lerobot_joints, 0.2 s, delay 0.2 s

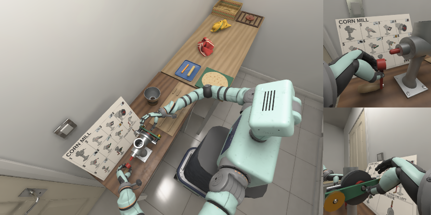R joints 56 24 -57 88 34 2 69, 496 149 191, -6 94 -32, 76 25 60, 52, tips 12 7 104, 18 72 105, 3 72 105. L joints 25 97 -45 103 -22 20 145, 471 379 121, 14 -66 -74, -99 -7 -13, 11, tips 11 -27 104, 17 -52 105, 4 -51 105. Torso joints 295. Base. Camera 244 391 982, 27 -43 -86, -85 -53 0
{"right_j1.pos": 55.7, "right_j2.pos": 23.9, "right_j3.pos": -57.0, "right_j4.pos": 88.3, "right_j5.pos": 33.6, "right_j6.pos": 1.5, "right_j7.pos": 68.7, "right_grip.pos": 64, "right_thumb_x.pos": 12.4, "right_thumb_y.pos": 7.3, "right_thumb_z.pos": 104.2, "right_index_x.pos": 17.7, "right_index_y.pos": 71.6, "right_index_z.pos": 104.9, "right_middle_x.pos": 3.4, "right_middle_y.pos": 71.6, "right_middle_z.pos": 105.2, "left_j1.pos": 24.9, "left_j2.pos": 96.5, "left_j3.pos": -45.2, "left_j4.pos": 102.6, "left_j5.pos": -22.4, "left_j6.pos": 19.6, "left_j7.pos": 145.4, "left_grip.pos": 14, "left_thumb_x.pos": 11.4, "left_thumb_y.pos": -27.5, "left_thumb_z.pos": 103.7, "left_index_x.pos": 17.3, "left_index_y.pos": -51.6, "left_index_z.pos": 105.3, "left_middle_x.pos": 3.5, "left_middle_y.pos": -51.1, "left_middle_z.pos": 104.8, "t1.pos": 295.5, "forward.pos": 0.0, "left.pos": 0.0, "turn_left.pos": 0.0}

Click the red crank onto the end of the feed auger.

{"right_j1.pos": 55.6, "right_j2.pos": 23.9, "right_j3.pos": -57.0, "right_j4.pos": 88.4, "right_j5.pos": 33.6, "right_j6.pos": 1.5, "right_j7.pos": 68.7, "right_grip.pos": 64, "right_thumb_x.pos": 12.5, "right_thumb_y.pos": 7.2, "right_thumb_z.pos": 104.2, "right_index_x.pos": 17.7, "right_index_y.pos": 71.7, "right_index_z.pos": 104.9, "right_middle_x.pos": 3.5, "right_middle_y.pos": 71.7, "right_middle_z.pos": 105.3, "left_j1.pos": 29.5, "left_j2.pos": 96.8, "left_j3.pos": -51.5, "left_j4.pos": 103.6, "left_j5.pos": -26.7, "left_j6.pos": 16.0, "left_j7.pos": 151.4, "left_grip.pos": 0, "left_thumb_x.pos": 14.9, "left_thumb_y.pos": -49.4, "left_thumb_z.pos": 95.1, "left_index_x.pos": 16.6, "left_index_y.pos": -33.9, "left_index_z.pos": 97.8, "left_middle_x.pos": 3.9, "left_middle_y.pos": -45.6, "left_middle_z.pos": 102.1, "t1.pos": 295.5, "forward.pos": 0.0, "left.pos": 0.0, "turn_left.pos": 0.0}
